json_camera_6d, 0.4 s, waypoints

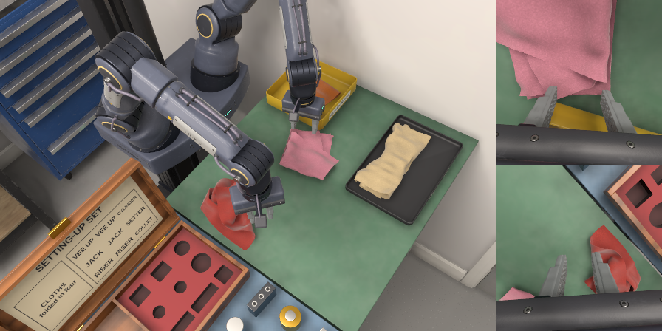R 29 117 1040, 10 55 83, -97 22 -3, 30. L 166 -115 1326, 13 56 82, -90 -28 33, 55. Camera 1091, -10 -55 -83
{"right": {"position": [0.029, 0.117, 1.040], "rotation": [0.201, 0.807, -0.555, -0.974, 0.224, -0.026], "gripper": 0.030}, "left": {"position": [0.166, -0.115, 1.326], "rotation": [-0.412, 0.782, -0.468, -0.902, -0.278, 0.330], "gripper": 0.055}}

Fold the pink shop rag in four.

{"right": {"position": [0.029, 0.117, 1.040], "rotation": [0.201, 0.807, -0.555, -0.974, 0.224, -0.026], "gripper": 0.030}, "left": {"position": [0.168, -0.103, 1.344], "rotation": [-0.416, 0.780, -0.466, -0.900, -0.283, 0.330], "gripper": 0.055}}
